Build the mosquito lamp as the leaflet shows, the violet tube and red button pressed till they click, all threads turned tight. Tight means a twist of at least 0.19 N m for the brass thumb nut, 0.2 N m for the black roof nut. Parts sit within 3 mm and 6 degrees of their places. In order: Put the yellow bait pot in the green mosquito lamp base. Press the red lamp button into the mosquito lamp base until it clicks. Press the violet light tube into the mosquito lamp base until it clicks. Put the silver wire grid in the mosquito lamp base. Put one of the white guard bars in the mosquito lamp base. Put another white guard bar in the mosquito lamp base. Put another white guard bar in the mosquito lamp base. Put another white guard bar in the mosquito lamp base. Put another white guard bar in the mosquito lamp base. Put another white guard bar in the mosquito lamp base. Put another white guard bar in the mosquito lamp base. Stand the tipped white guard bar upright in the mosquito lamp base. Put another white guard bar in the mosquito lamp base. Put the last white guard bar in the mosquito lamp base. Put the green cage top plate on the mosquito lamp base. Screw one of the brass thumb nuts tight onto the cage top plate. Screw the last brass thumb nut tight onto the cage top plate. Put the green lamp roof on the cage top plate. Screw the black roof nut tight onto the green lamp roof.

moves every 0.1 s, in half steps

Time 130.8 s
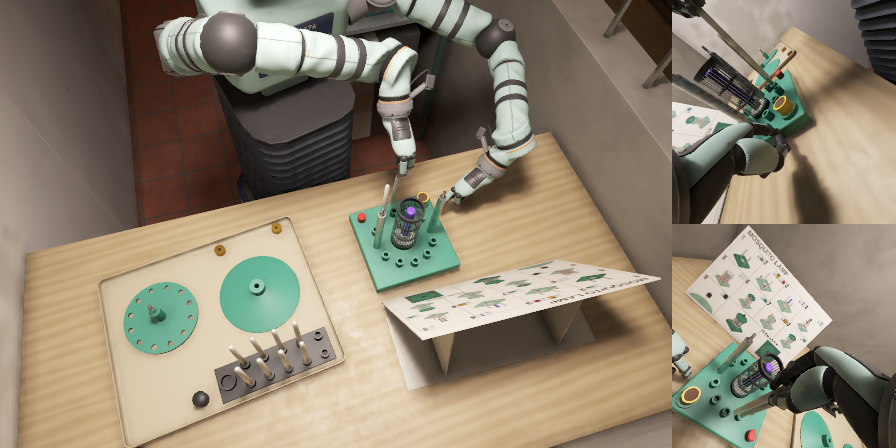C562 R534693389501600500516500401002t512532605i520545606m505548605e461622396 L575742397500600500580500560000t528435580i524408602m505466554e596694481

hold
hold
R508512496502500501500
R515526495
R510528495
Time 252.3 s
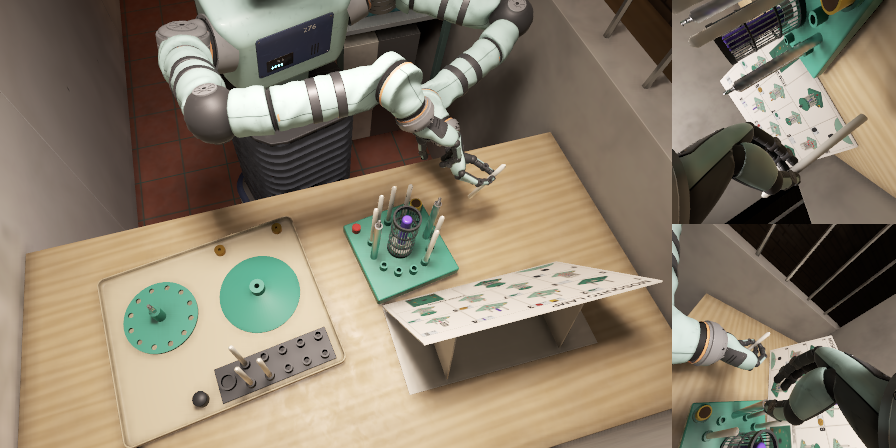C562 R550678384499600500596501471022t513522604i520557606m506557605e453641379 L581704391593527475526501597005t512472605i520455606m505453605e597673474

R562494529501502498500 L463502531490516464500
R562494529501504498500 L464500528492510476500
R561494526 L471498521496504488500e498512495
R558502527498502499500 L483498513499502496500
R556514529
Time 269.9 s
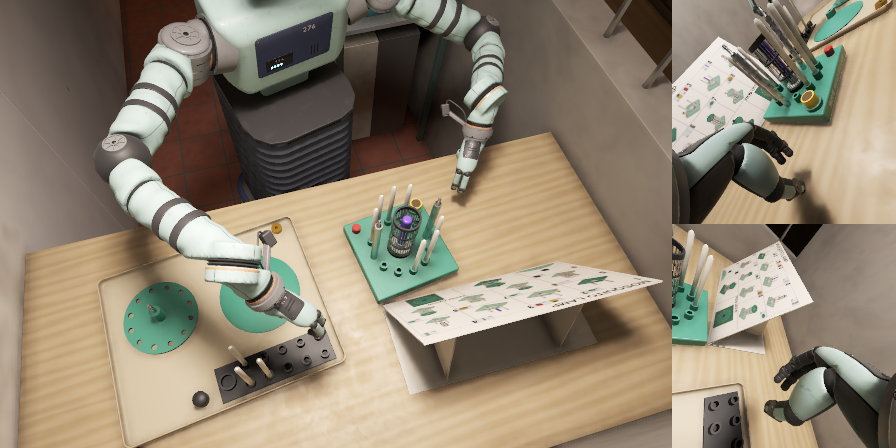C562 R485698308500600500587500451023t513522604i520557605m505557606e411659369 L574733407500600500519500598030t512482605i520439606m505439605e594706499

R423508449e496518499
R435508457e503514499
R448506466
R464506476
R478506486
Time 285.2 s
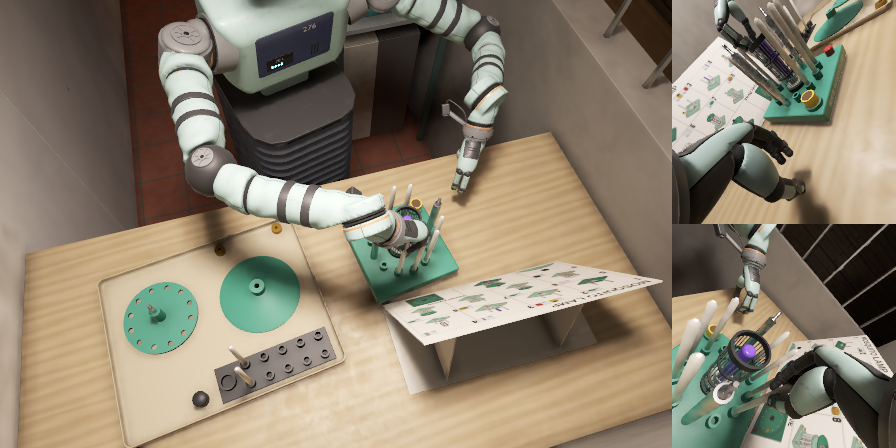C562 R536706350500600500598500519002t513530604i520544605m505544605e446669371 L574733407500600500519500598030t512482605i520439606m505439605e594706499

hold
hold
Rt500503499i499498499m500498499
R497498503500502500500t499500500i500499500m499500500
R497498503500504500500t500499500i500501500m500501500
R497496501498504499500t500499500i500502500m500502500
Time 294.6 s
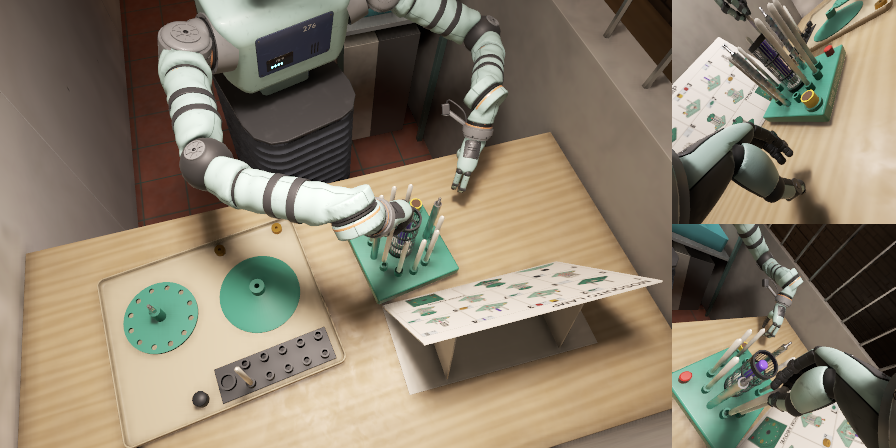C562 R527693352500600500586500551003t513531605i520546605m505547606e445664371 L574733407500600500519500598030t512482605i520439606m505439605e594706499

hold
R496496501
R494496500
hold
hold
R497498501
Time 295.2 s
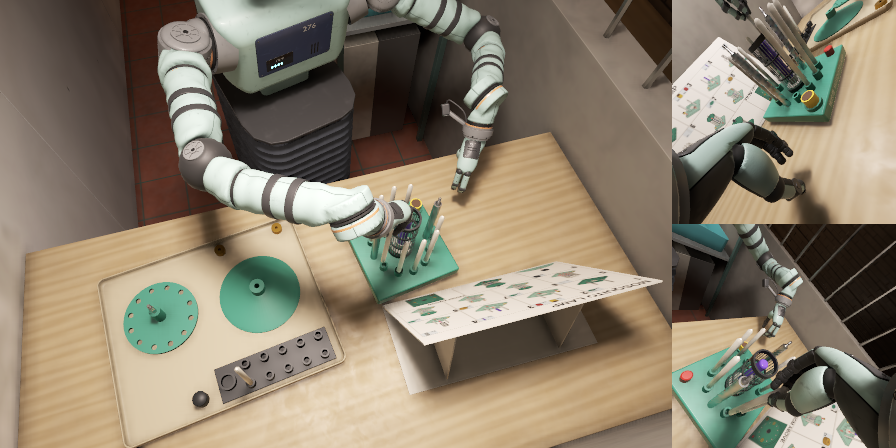C562 R527693352500600500586500551003t513531605i520546605m505547606e445664371 L574733407500600500519500598030t512482605i520439606m505439605e594706499

hold
R502506507
R507522515
R508530518
R503524510
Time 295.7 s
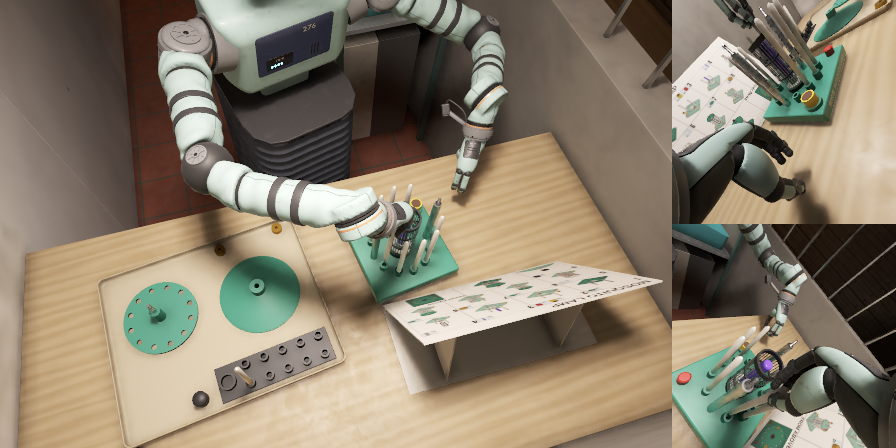C562 R529698354500600500586500551003t513531605i520546605m505547606e445667371 L574733407500600500519500598030t512482605i520439606m505439605e594706499

R499516504
R497512503
R489506500500500494500e487506495
R476502496504500484500
R469502493505506481500
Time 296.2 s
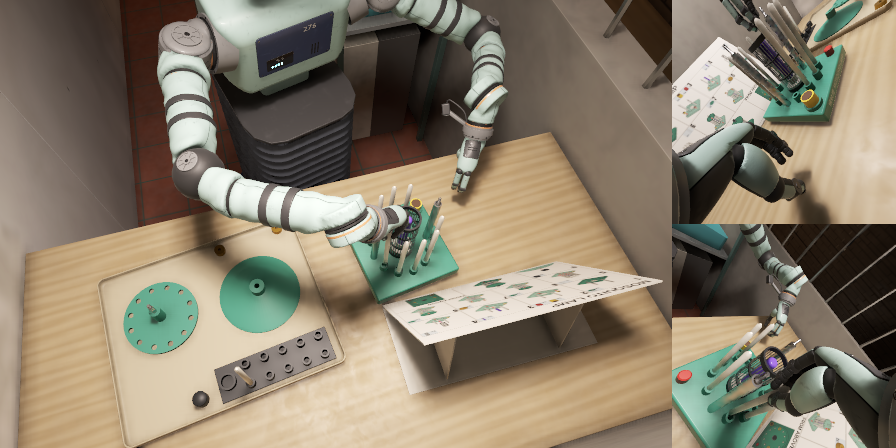C562 R526701354507600501586493551003t513531605i520546605m505547605e441670369 L574733407500600500519500598030t512482605i520439606m505439605e594706499

R473502492505518485500
R481502495507544492500
R489502496511580498500
R494500498515604501500
R496498501514610503500
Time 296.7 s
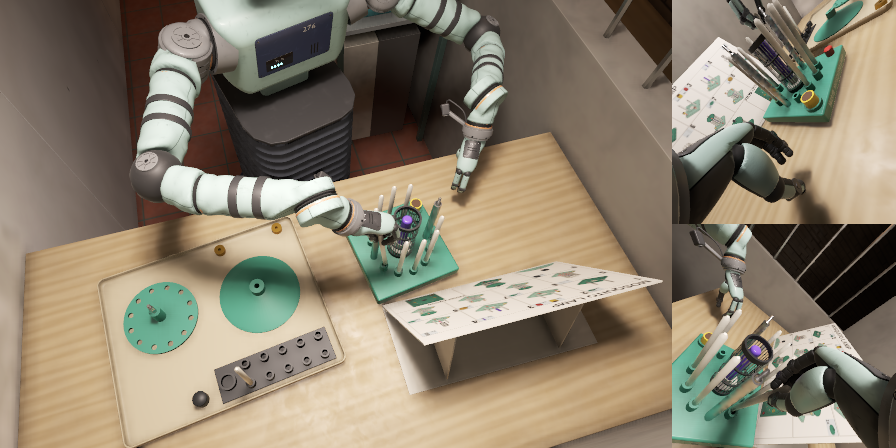C562 R523701352512599503598488486003t513531605i520546605m505546605e424668367 L574733407500600500519500598030t512482605i520439606m505439605e594706499

R496498501514610503500
R496500499516612502500
R510498489516588510500
R533498474518542526500
R535498474516484525500
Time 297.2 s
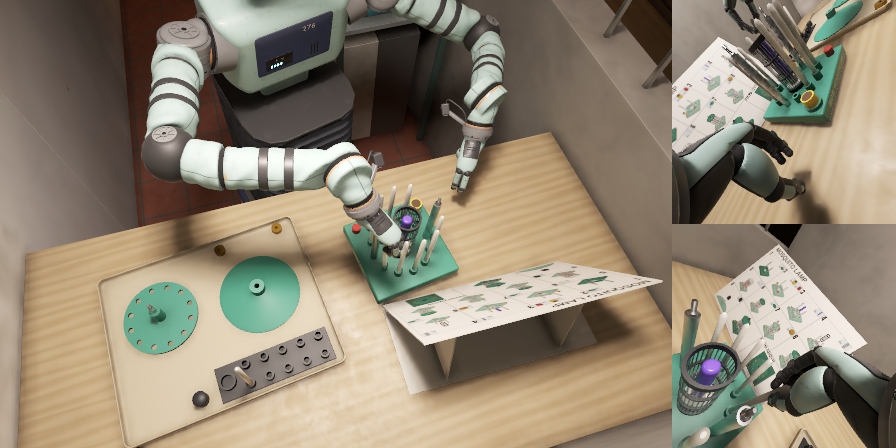C562 R527701349502599511568507427003t513531605i520546605m505546605e433655369 L574733407500600500519500598030t512482605i520439606m505439605e594706499

R514498490509428503500
R494498500503398486500
R485496499499390480500
R489496500499388478500
R493498502497388480500
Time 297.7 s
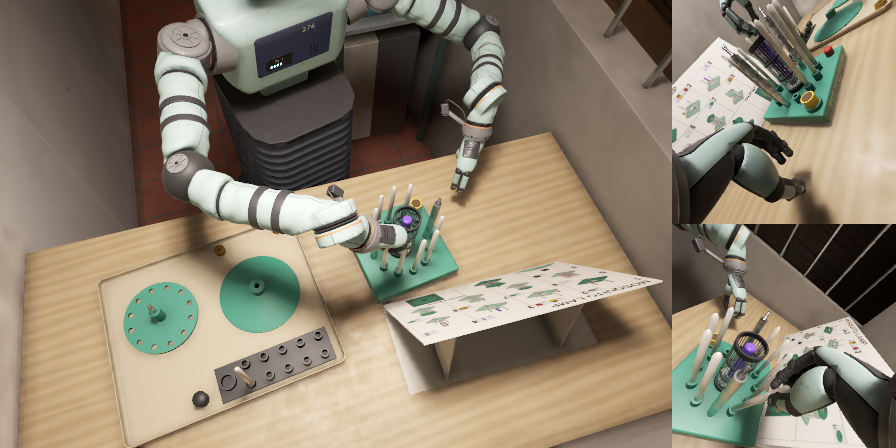C562 R526702348502599513599496514003t513531605i520546605m505546605e437670369 L574733407500600500519500598030t512482605i520439606m505439605e594706499

R497498508493406485500
R501498520488442493500
R503496527482472502500
R503496527481490506500
R501498522486498503500
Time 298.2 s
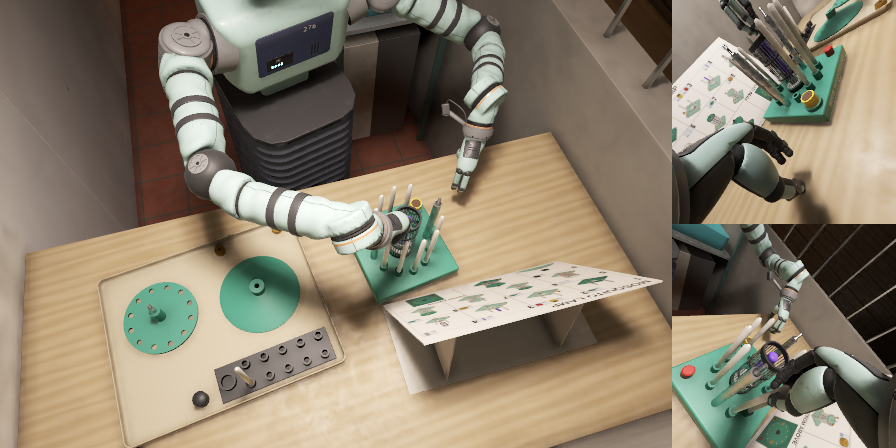C562 R527702353500600501586499552003t513531605i520546605m505546605e445672371 L574733407500600500519500598030t512482605i520439606m505439605e594706499

hold
hold
hold
hold
R497502503t501506498i499497499m500496498
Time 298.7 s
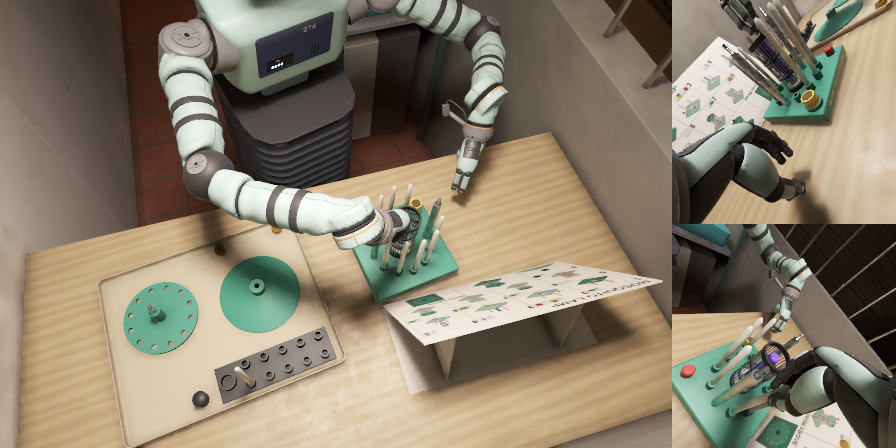C562 R527702353500600500586500551003t513531605i520546605m505546605e445672370 L574733407500600500519500598030t512482605i520439606m505439605e594706499

R497508503t501507497
R497510501
R497508501t500507498
hold
hold
hold
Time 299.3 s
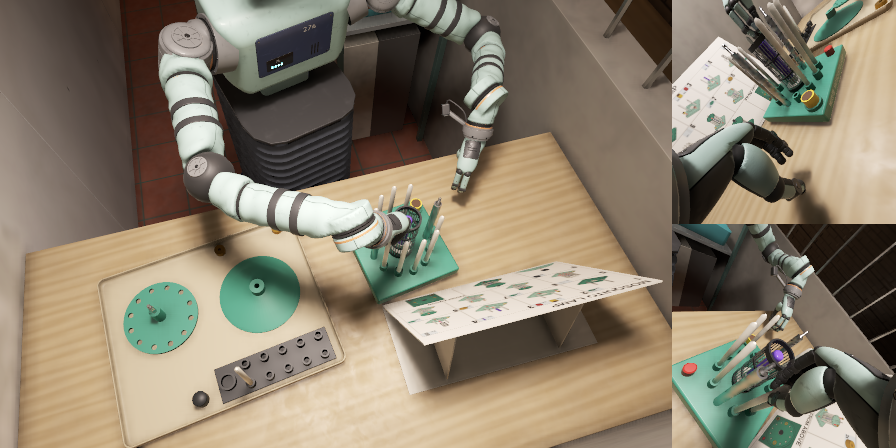C562 R527705353500600500586500551002t514531604i520546605m505546605e444673370 L574733407500600500519500598030t512482605i520439606m505439605e594706499

R497496501500502500500t500505499i500498500m500497499
Rt500502500i500499500m500499500
R497498501500504500500t500499500i500501500m500501500
Rt500499500m500501500
Rt500498500i500502500m500502500
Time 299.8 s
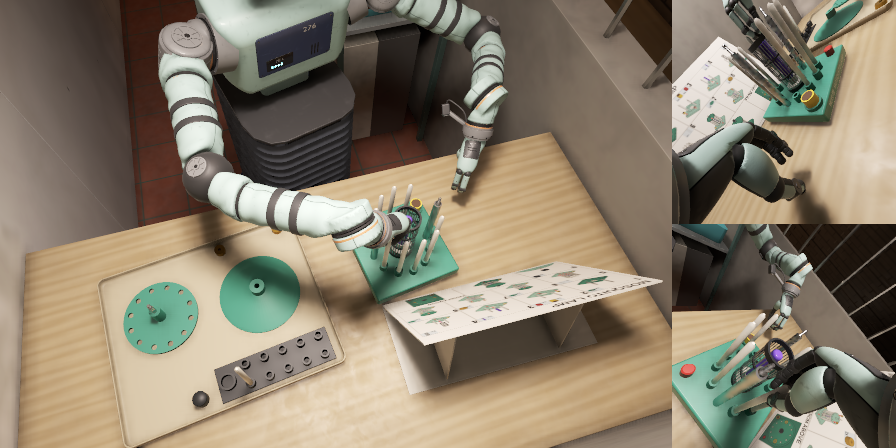C562 R527705353500600500587500549005t514530605i520547605m505547605e444673370 L574733407500600500519500598030t512482605i520439606m505439605e594706499

Rt500498500i500503500m500503500
R497492503500498500500t500495500i500506500m500507500
R497484503500496500500t500493500i500508500m500508500
R496470501i500507500
R494454498
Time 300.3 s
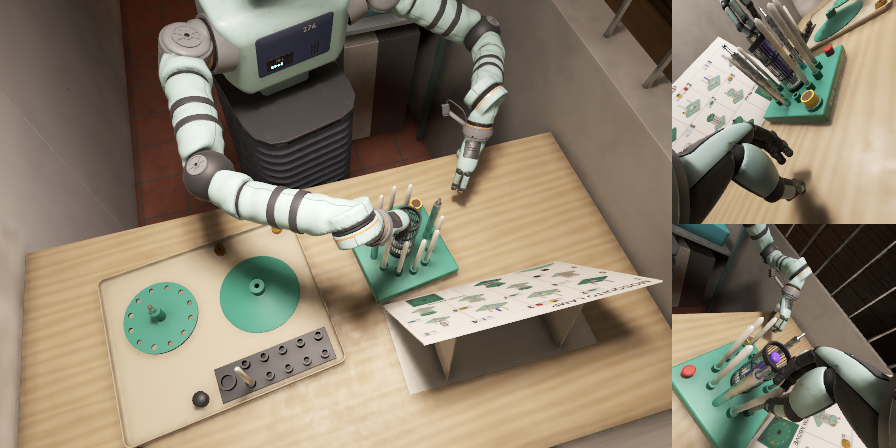C562 R527702353500600500586500551020t513523605i520555605m505556605e445671370 L574733407500600500519500598030t512482605i520439606m505439605e594706499

R484442490500504500500t499499499
R470438478500512500500m500501500
R449460460500522500500e458474491
R431486445500528500500
R423502436500532500500
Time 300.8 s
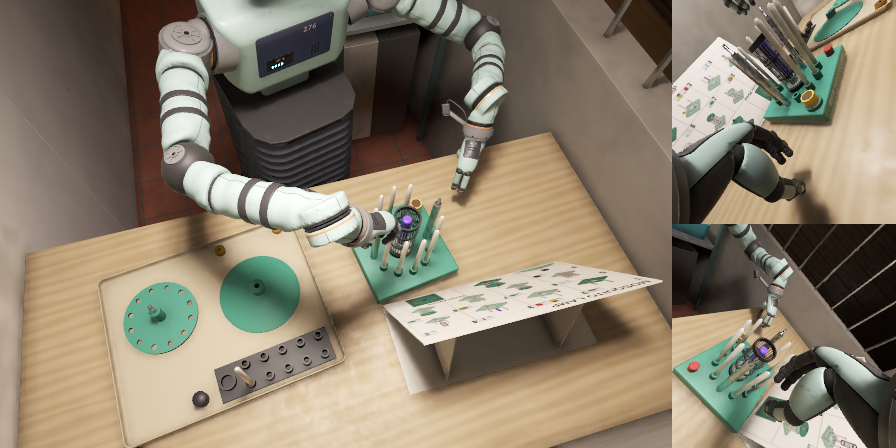C562 R519691346500600500592500540022t513522604i520557605m506557606e436665368 L574733407500600500519500598030t512482605i520439606m505439605e594706499

R422510433500534500500
R421512435498532499500
R421510435498532499500
R421510435500534500500
R423512436500534500500
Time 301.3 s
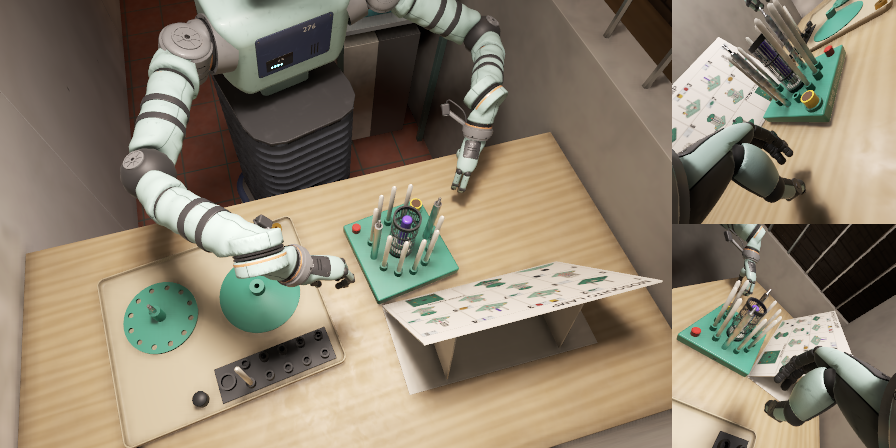C562 R496694325500600500600500506023t512522604i520557605m506557606e419667368 L574733407500600500519500598030t512482605i520439606m505439605e594706499

R424512434500534500500
R424510434499532502500
R423510436499532502500e480496503
R423512436498534499500e480496503
R424510439498532499500
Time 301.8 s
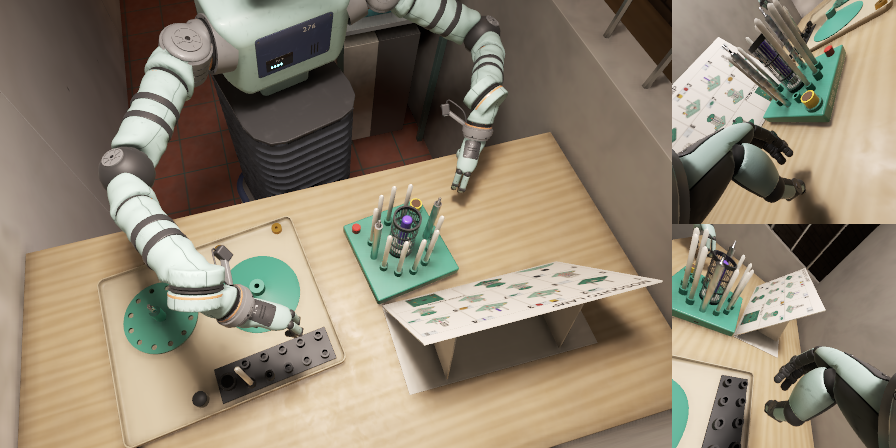C562 R475698306500600500597500474023t512522604i520557605m506557606e410667369 L574733407500600500519500598030t512482605i520439606m505439605e594706499

R429508443499530502500
R441506451499526502500
R453506460498522499500
R465504473498516499500
R476502483499510502500
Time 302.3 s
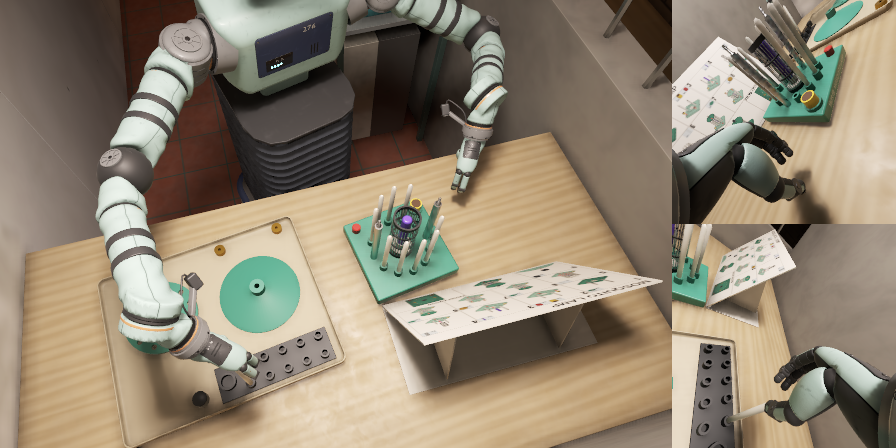C562 R459701293500600500588500453023t512522604i520557605m506557606e410667369 L574733407500600500519500598030t512482605i520439606m505439605e594706499

R489498494
hold
hold
R499496504
R499500504
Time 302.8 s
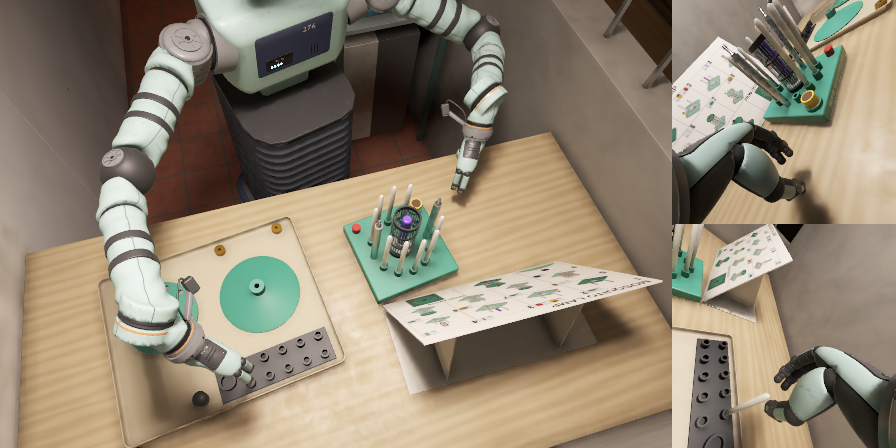C562 R458701292500600500588500452023t512522604i520557605m506557606e411667369 L574733407500600500519500598030t512482605i520439606m505439605e594706499

R501518504
R501534504
R501536504
R499528502
R499514504
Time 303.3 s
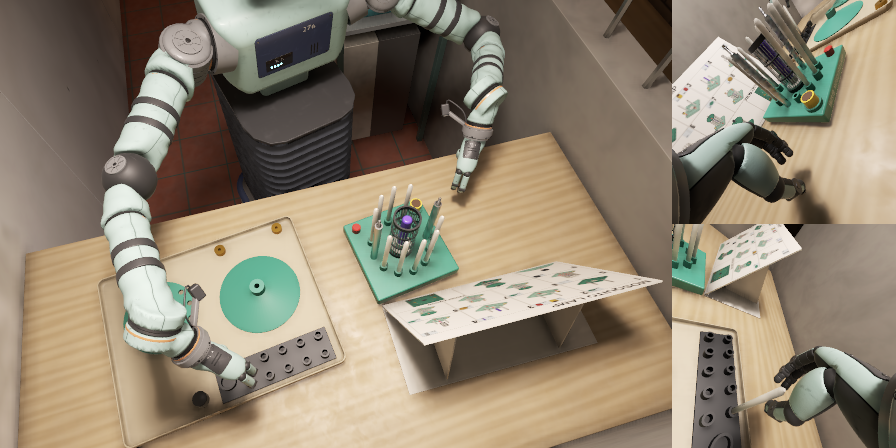C562 R458710292499600500588500452023t512522604i520557605m506557606e410671369 L574733407500600500519500598030t512482605i520439606m505439605e594706499

hold
R499496504
hold
Rt500502500i500498500m500497499
Rt500504500i500496500m500494499
Ri500496500m500495500
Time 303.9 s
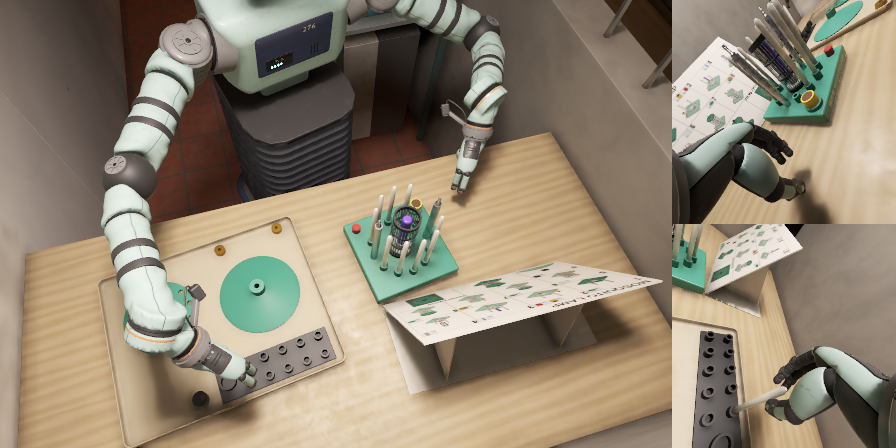C562 R458710292500600500588500452017t513524604i520554605m506553605e410672369 L574733407500600500519500598030t512482605i520439606m505439605e594706499

Rt500503500i500496500m500496500
Rt500503500i500496500m500496500
Rt500503500i500496500m500495500
Rt500503500i500495500m500495500
Rt500503500i500495500m500495500
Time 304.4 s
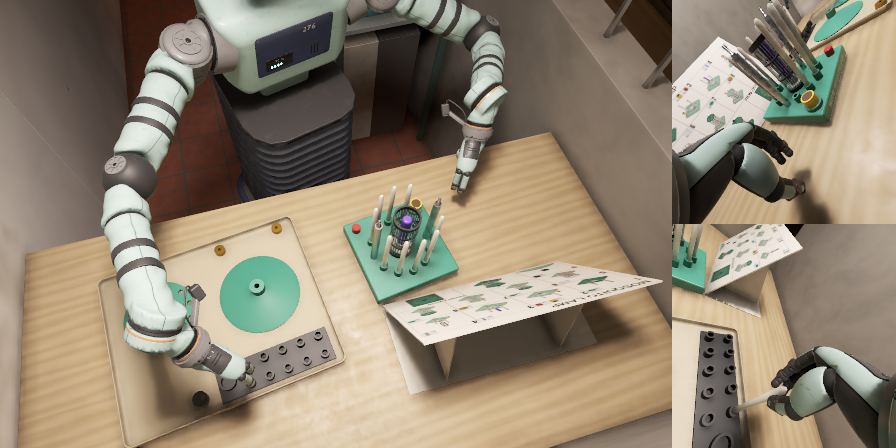C562 R458710292500600500588500452006t513529604i520548605m506547605e410672369 L574733407500600500519500598030t512482605i520439606m505439605e594706499

Rt500503500i500495500m500495500
Rt500500501i500495500m500496500
Rt500502499i499499499m500500499
hold
R501494504
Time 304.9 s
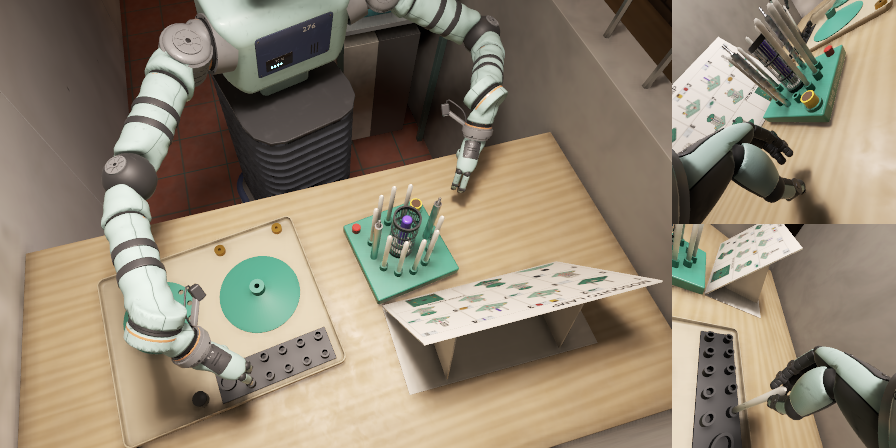C562 R458710292500600500588500452004t513529604i520546605m506545605e410672369 L574733407500600500519500598030t512482605i520439606m505439605e594706499

R501470504
R501442504498500499500
R507416511498498499500
R516402521500494500500
R528402534500490500500
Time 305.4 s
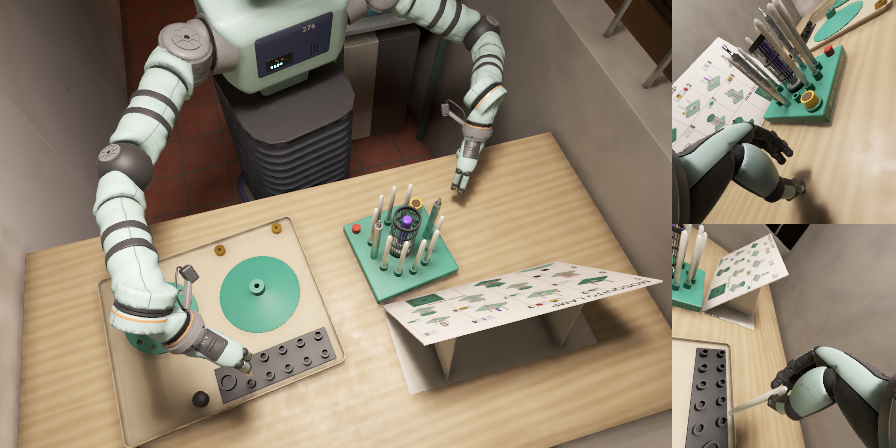C562 R461691294500600499589500454004t513529604i520547605m506545605e411664369 L574733407500600500519500598030t512482605i520439606m505439605e594706499

R542410547500486500500e512456502
R554426558500482500500
R562440565500480500500
R570454572501476498500
R573464575503474499500
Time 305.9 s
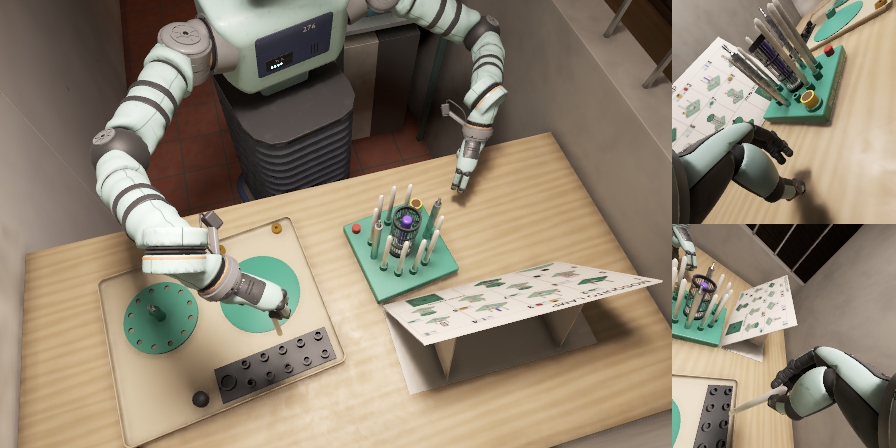C562 R478674311500600499596500472004t513529604i520547605m506545605e412656370 L574733407500600500519500598030t512482605i520439606m505439605e594706499

R575468576502474501500
R575468576500476500500
R575470576501476498500
R573468575501474498500e545482499
R573468575500474500500e550480503
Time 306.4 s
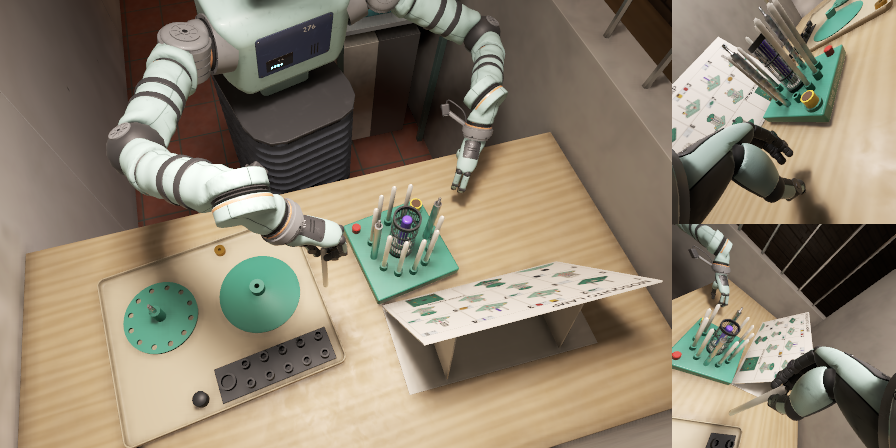C562 R499666331500600499600500496004t513529604i520547605m506545605e420652369 L574733407500600500519500598030t512482605i520439606m505439605e594706499

R573468575500476500500e556484503
R573468575503476499500e559486507
R573470575503474499500e567484509
R573468573500474500500
R573468575500476500500
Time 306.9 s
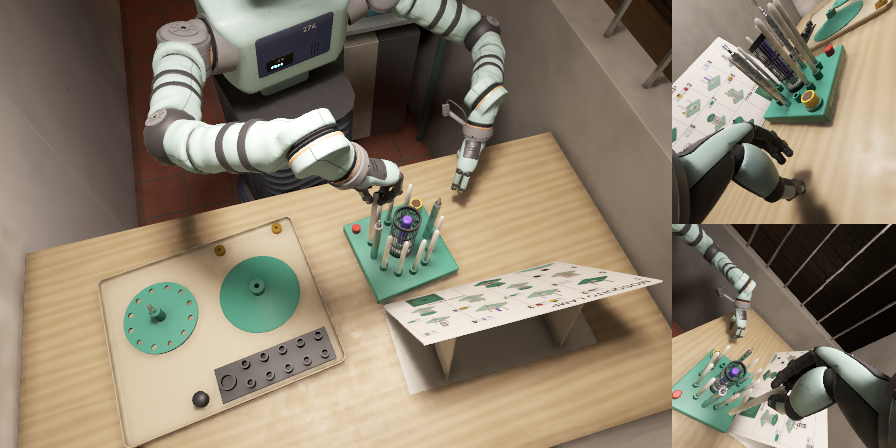C562 R520658352499600499598501520004t513529604i520547605m506545605e436647372 L574733407500600500519500598030t512482605i520439606m505439605e594706499

R573470575501476498500
R573470575501474498500
R573476575501474498500
R571486575500476500500
R567512569498478499500
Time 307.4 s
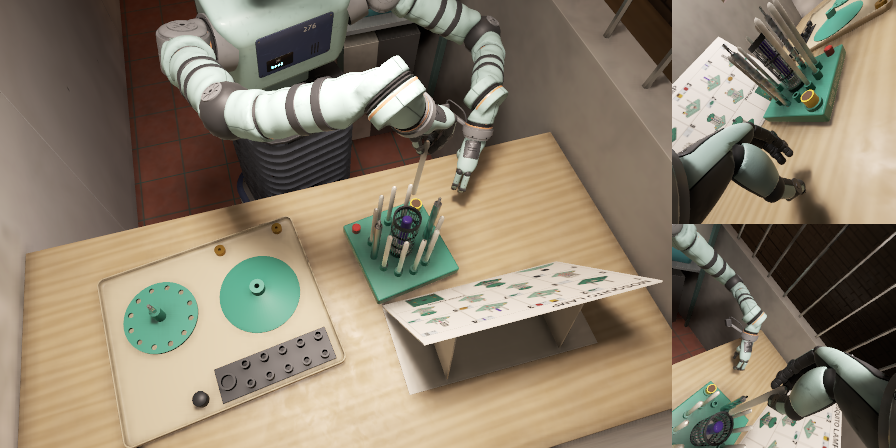C562 R541653372499600500590501543004t513529604i520547605m506545605e458642381 L574733407500600500519500598030t512482605i520439606m505439605e594706499

R559542562499480497500
R538574541501486498500
R519592524501492498500e504554482
R507600511501496498500
R499596504
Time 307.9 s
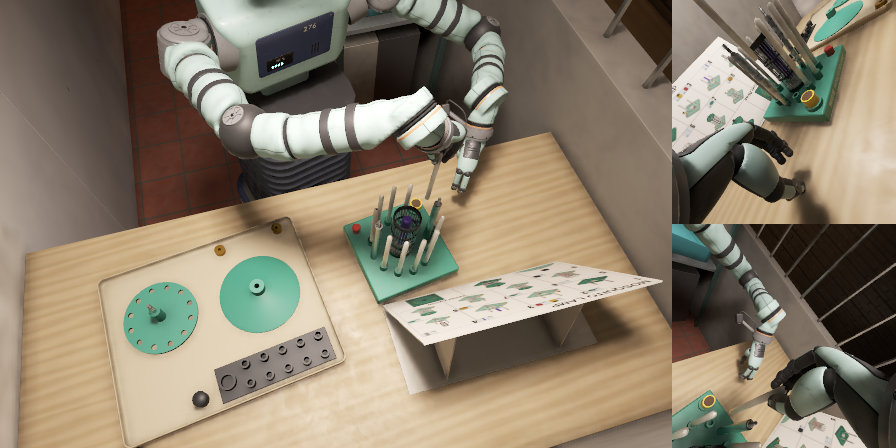C562 R549677380500600500586500551004t513529604i520547605m506545605e463654380 L574733407500600500519500598030t512482605i520439606m505439605e594706499

R495584502
R496568501
R497548501
R497530501
R496514501
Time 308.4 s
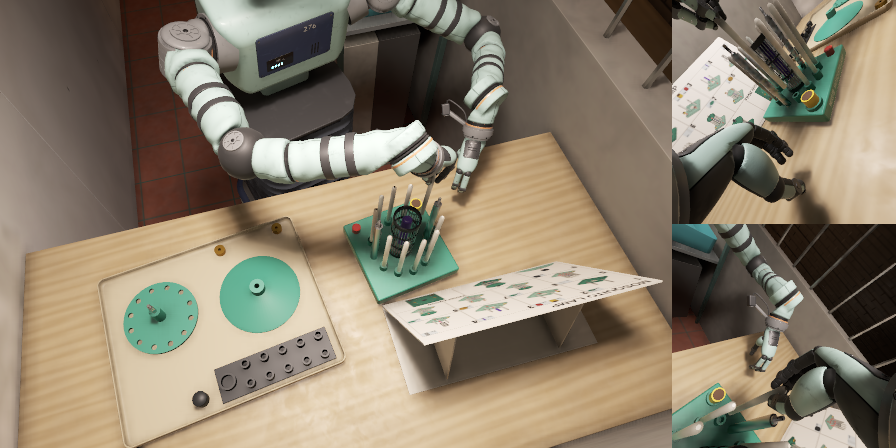C562 R549692380500600500586500551004t513529604i520547605m506545605e461665377 L574733407500600500519500598030t512482605i520439606m505439605e594706499

R496502501
hold
hold
R490512492
R482528485499500502500
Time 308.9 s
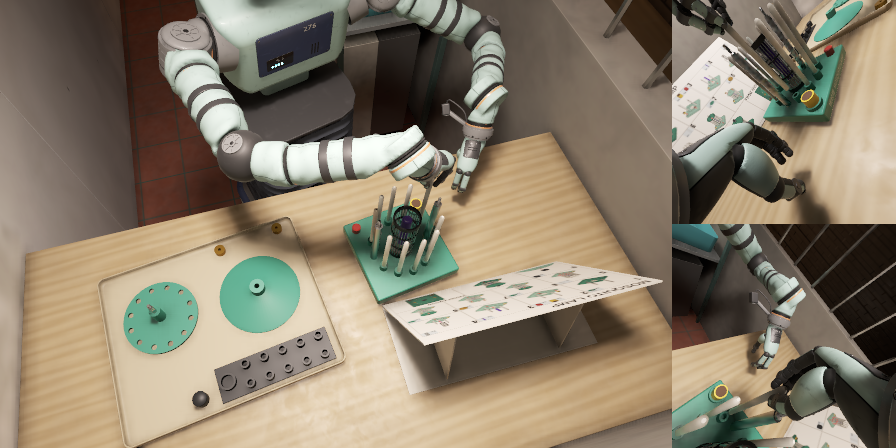C562 R548695379500600500586500551004t513529604i520547605m506545605e460666377 L574733407500600500519500598030t512482605i520439606m505439605e594706499

R485526488
R493520495
R497514501
R499508504
R511504506498500510500
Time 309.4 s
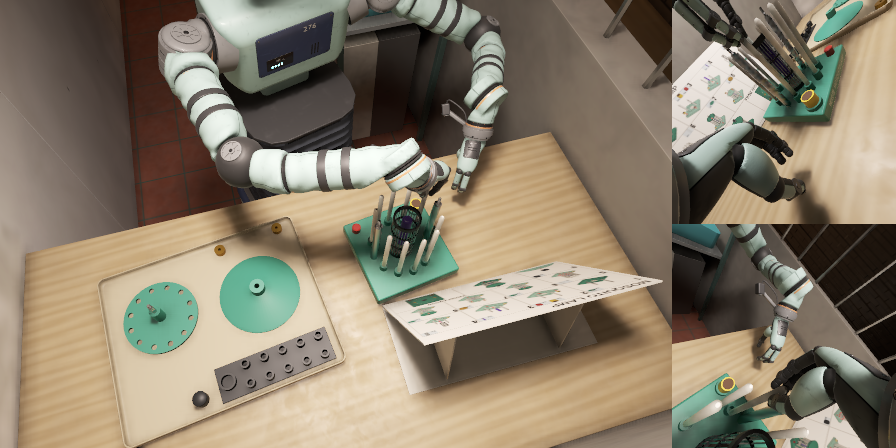C562 R548700378498600499586502551004t513529604i520547605m506545605e459670376 L574733407500600500519500598030t512482605i520439606m505439605e594706499

R523502508495502519500
R524500509494512517500
R516500508492528510500
R505498504490562505500e484470492
R497498501485594499500
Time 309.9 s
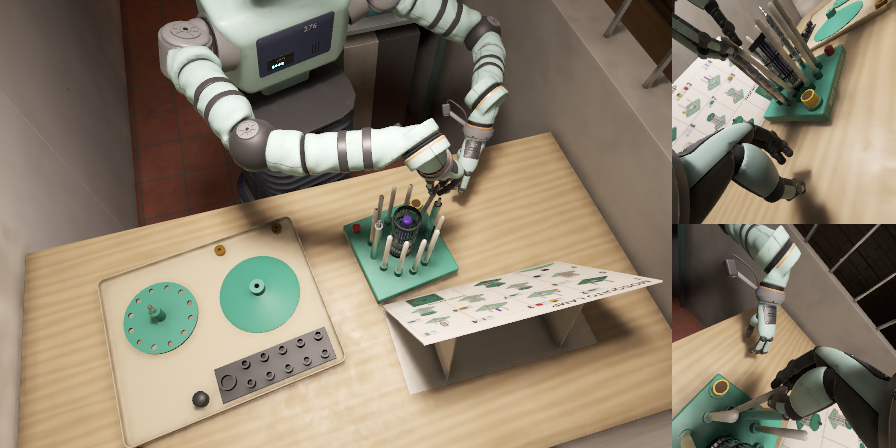C562 R553701379485599496597515518004t513529604i520547605m506545605e465663380 L574733407500600500519500598030t512482605i520439606m505439605e594706499

R495498502485608495500
R496498505485610495500
R499498508485612495500
R497498509484604492500
R477496517480564478500
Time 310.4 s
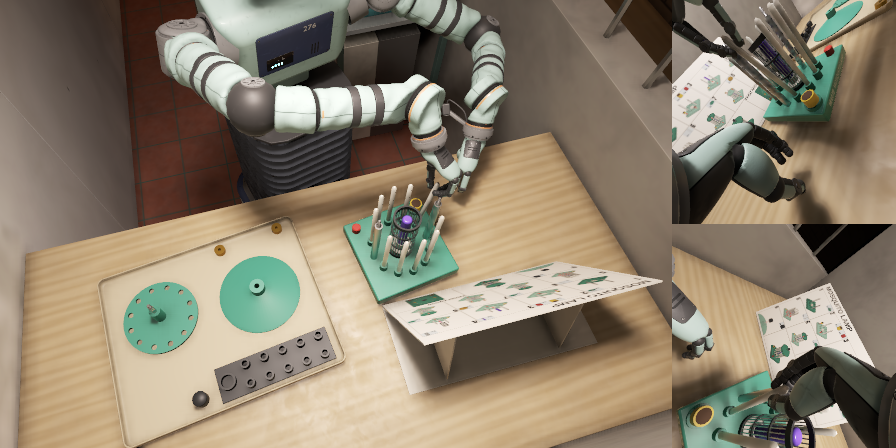C562 R552701381489599494569504427004t513529604i520547605m506545605e467645386 L575733407500600500519500598030t512482605i520439606m505439605e594706499

R458496527479514471500
R467496522490456486500e445498465
R490498511499410508500e448536456
R504500501501390520500
R507498498503388520500
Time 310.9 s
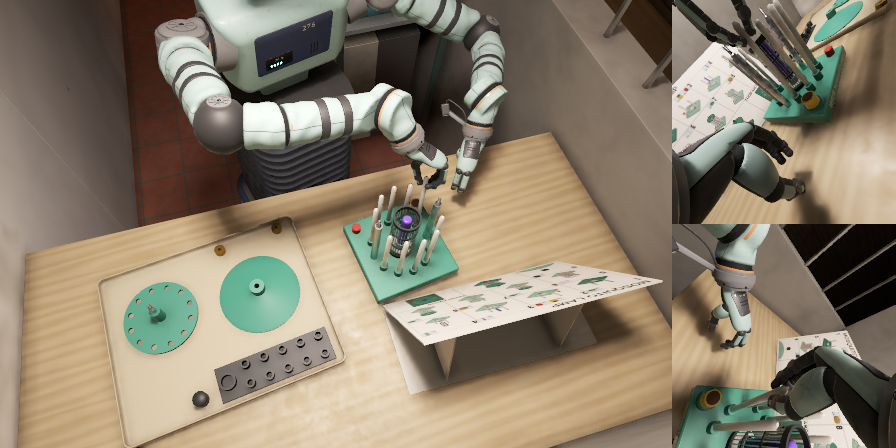C562 R548701384498599486596498472004t513529604i520547605m506545605e455647378 L574733407500600500519500598030t512482605i520439606m505439605e594706499

R507498498504388518500
R505496498507392515500
R499496491512424509500
R493496483517458500500
R489498477518482496500
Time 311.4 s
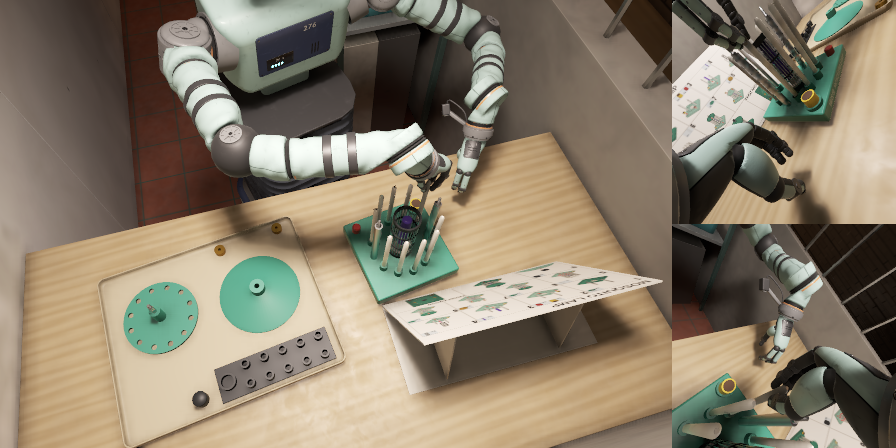C562 R549701381498600494586505551004t513529604i520547605m506545605e458662376 L574733407500600500519500598030t512482605i520439606m505439605e594706499

R489498479517496493500
R492498487
hold
R497496501500500500500
hold
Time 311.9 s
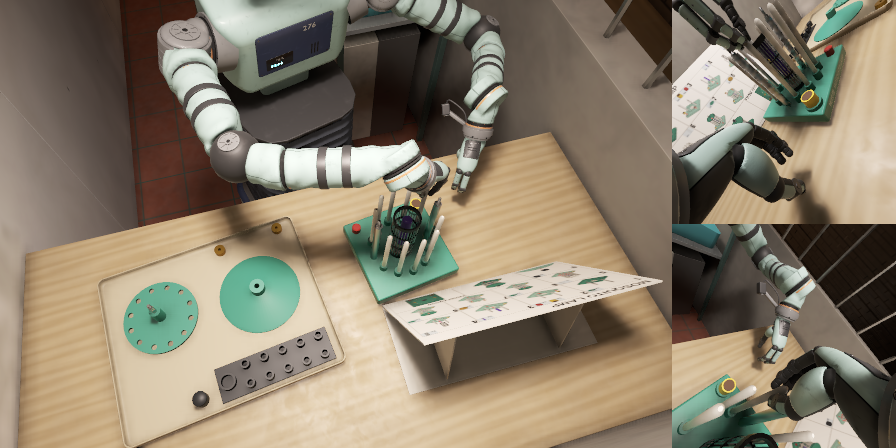C562 R548701379500600500586500551004t513529604i520547605m506545605e457665376 L574733407500600500519500598030t512482605i520439606m505439605e594706499

R497498501
Rt500504499m500499500
R497504501t501508498i499496499m499497499
R497510501t501509498m499496499
R497510501
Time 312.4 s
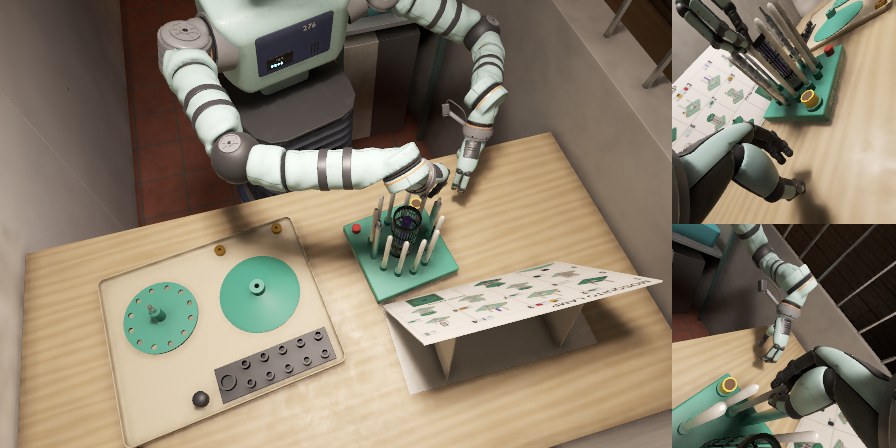C562 R548703379500600500586500551002t513531604i520547605m505544605e457666376 L574733407500600500519500598030t512482605i520439606m505439605e594706499

R497508503i499494498
R495504502
R496500501t501507498i499493498
Rt501508497
R497496501
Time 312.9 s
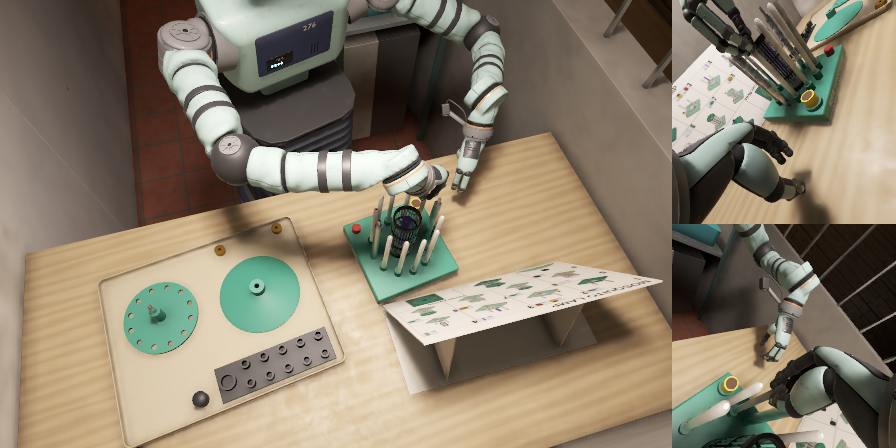C562 R548704379500600500586500551000t512532604i521546606m505543604e457667376 L574733407500600500519500598030t512482605i520439606m505439605e594706499

Rt501506498i499495498
Rt501502500i499498500m500499500
R497496501500502500500t500499500i500501500m500501500
R496496501500504500500t500499500i500502500m500502500
Rt500498500m500503500
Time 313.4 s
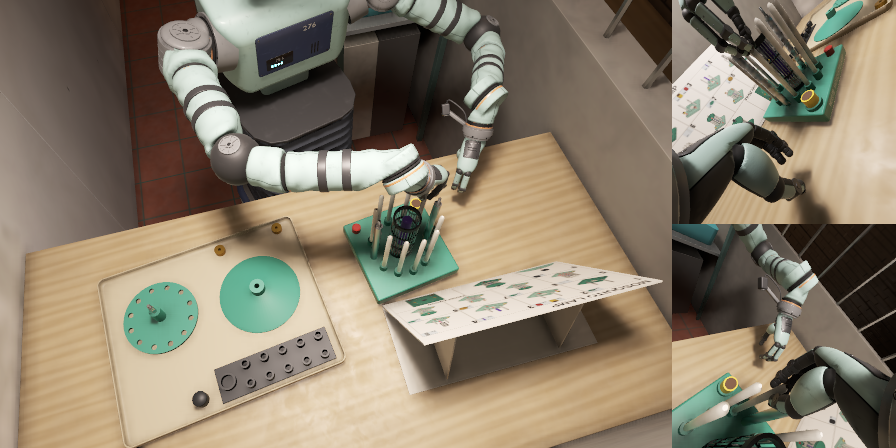C562 R548704379500600500587500550004t512530604i521548606m505544604e457667375 L574733407500600500519500598030t512482605i520439606m505439605e594706499

R497498501500502500500t500497500i500503500m500503500
Rt500494500i500507499m500508500
R497492503500498500500t501489500i499511499m500514500
R495484502500494500500t501487501i499513500m500515501
R494470500t501492500
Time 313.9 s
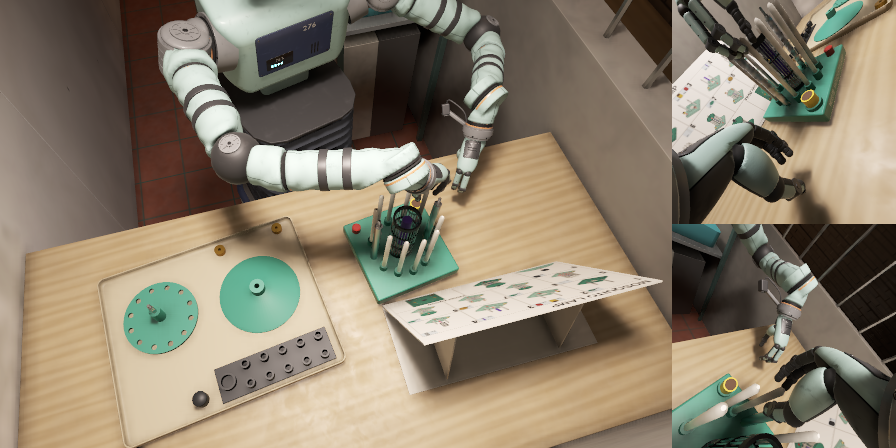C562 R548702379500600500586500551030t513518605i520561605m505559605e457666376 L574733407500600500519500598030t512482605i520439606m505439605e594706499

R490454498500504500500t500496500m501506500
R473438492500514500500i500501500
R454434486500524500500
R430456477500536500500e418462474
R409484469500544500500e392468474
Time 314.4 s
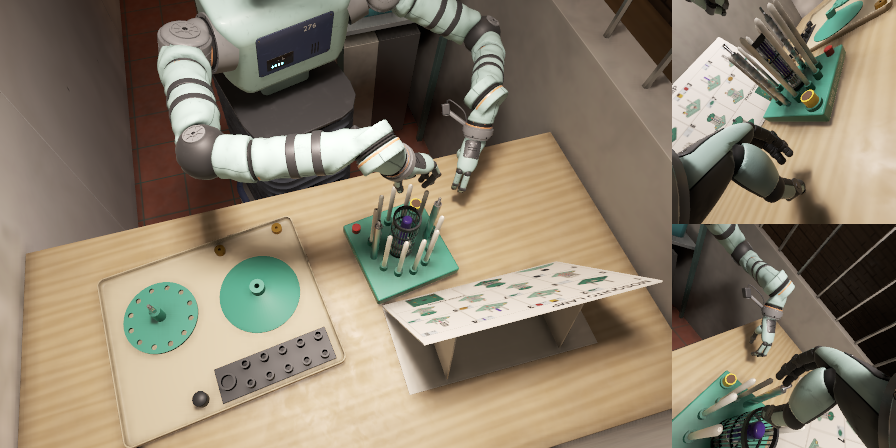C562 R536690375500600500595500531035t513516604i520563605m506563605e445657372 L574733407500600500519500598030t512482605i520439606m505439605e594706499

R400506466500548500500e388480481
R400516466500550500500
R402522466500550500500
R403522467502550501500
R403522467502552501500
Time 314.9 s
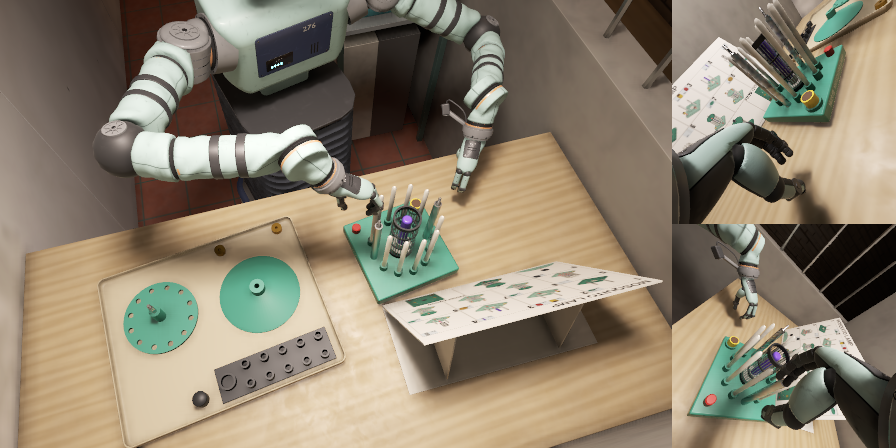C562 R509695365501600500599499483035t513516604i520563605m506563605e415652370 L574733407500600500519500598030t512482605i520439606m505439605e594706499

R404522465499552502500
R402522465499550502500
R402520466502550501500
R403520467502550501500
R403522467499550502500
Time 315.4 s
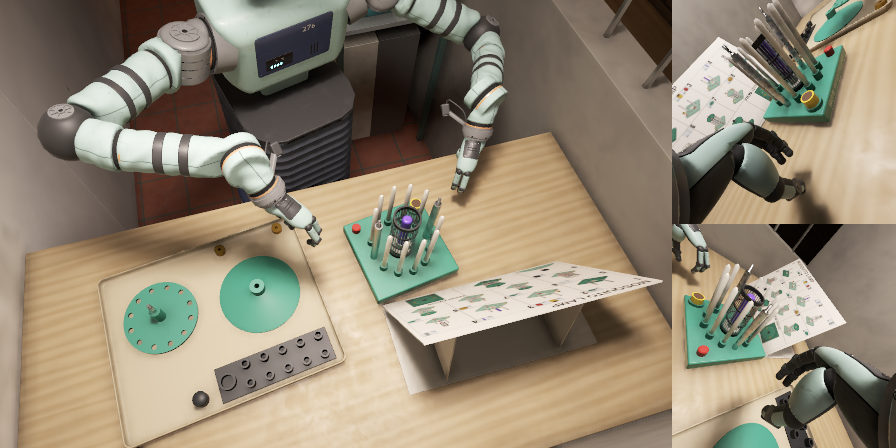C562 R482702355501600500579500438035t513516604i520563605m506563605e391650377 L574733407500600500519500598030t512482605i520439606m505439605e594706499

R404522465499550502500
R406522466499552502500
R403522467499552502500
R403520467500550500500
R403520467500550500500
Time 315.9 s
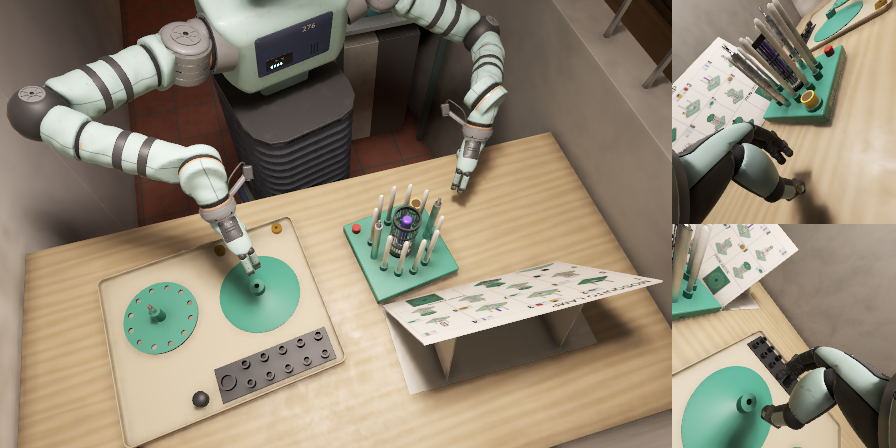C562 R455709345501600500541500409035t513516604i520563605m506563605e376650387 L574733407500600500519500598030t512482605i520439606m505439605e594706499

R405522468499550502500
R404522465499550502500
R404520465499552502500
R403520467499552502500
R405522468500550500500
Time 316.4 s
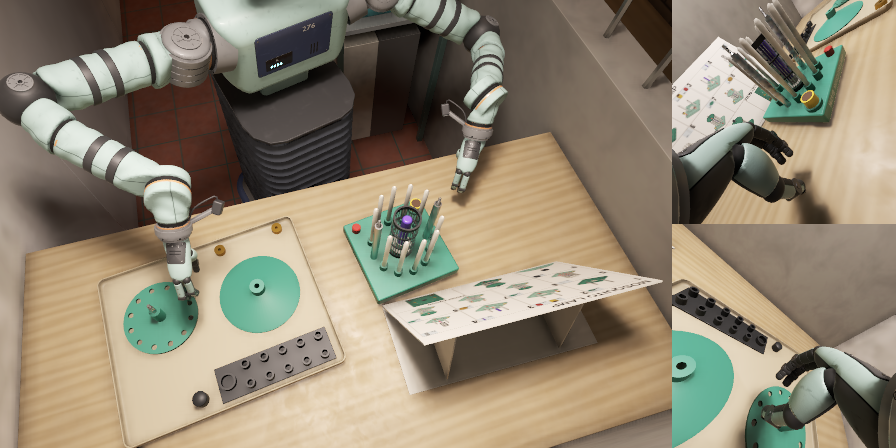C562 R429716335500600500493500400035t513516604i520563605m506563605e368650395 L574733407500600500519500598030t512482605i520439606m505439605e594706499

R410522467500548500500
R413518469499546502500
R424516475499540502500
R439514480499532502500
R456508486499524502500
